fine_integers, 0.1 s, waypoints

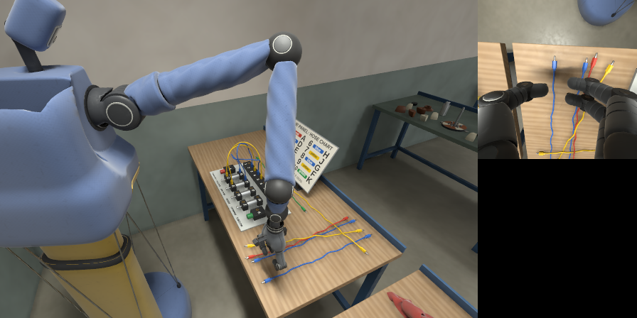R -200 -746 991, -1 1 -100, 94 34 -1, 29, tips 0 -26 159, 15 25 160, -15 25 160. Base. Camera -745 -614 1847, 82 -2 -57, -4 -100 -2
-19972,-74580,99061,-17972,-25590,-5,2898,0,-2649,15888,1517,2540,16016,-1517,2459,16007,0,0,0

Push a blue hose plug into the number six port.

-19458,-75721,96457,-18038,-25560,96,2881,0,-2596,15904,1517,2549,16053,-1517,2541,16000,14,-38,-4
